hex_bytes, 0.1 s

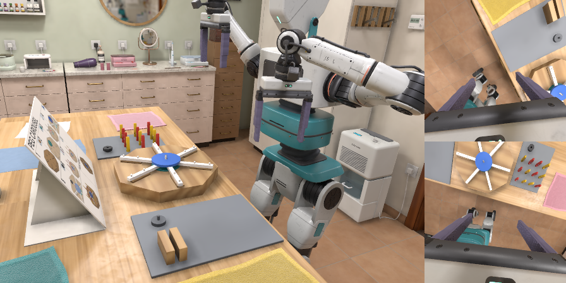R 12 192 1241, 0 100 0, -52 0 85, 128. L 203 335 864, 0 100 0, -100 0 -8, 115. Base. Camera 1442, 2 38 92, 100 -5 0

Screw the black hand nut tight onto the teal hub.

8008008008008008000008008008008008008001A38008008CA
